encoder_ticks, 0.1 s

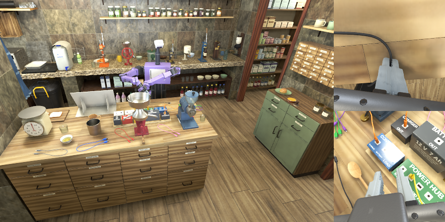R joints 88 36 105 77 85 78 125, 636 -73 194, 22 64 -73, 95 -33 0, 27. L joints 110 -6 63 87 -44 -76 -79, 405 -112 16, -1 0 -100, -5 -100 0, 3. Torso joints 759. Base. Camera 2428 117 1128, -85 0 -53, 0 100 1
3051,2460,3242,2924,3019,2940,3466,27,3302,1976,2769,3040,1543,1184,1152,3,759,0,0,2048

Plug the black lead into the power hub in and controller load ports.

3051,2459,3242,2924,3019,2940,3466,27,3298,1973,2767,3037,1539,1189,1152,0,759,0,0,2048
